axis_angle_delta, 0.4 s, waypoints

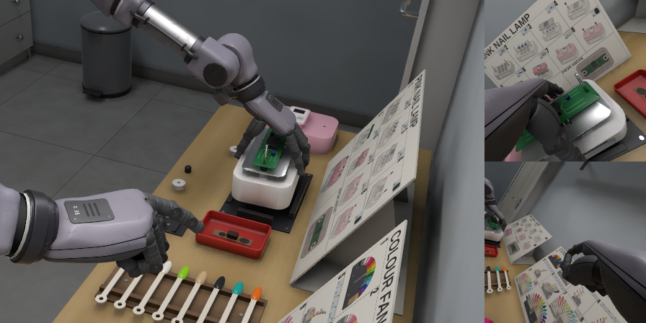R 329 -200 293, 35 33 -88, 64 60 48, 0, tips 32 78 95, 26 110 122, 5 41 64, -11 37 59, -27 36 54. L 322 387 85, 0 -2 -100, -100 -5 0, 96, tips 15 16 121, 27 -112 121, 5 -110 124, -16 -110 120, -39 -100 104. Base. Camera 539 -684 759, -21 82 -53, 95 30 10

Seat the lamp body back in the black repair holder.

right position: 0.0 0.0 0.0; thumb: 0.0 0.1 0.0; index: 0.0 0.0 0.0; middle: 0.0 0.0 0.0; ring: 0.0 0.0 0.0; little: 0.0 0.0 0.0
left position: 0.3 0.1 -0.7; rotation: 0.07 0.06 -1.00 2.6; thumb: -0.2 -2.5 0.3; index: -0.2 2.8 0.7; middle: 0.0 1.4 0.2; ring: 0.1 1.1 0.3; little: -0.1 -0.2 -0.1
base: 0.0 0.0 0.0
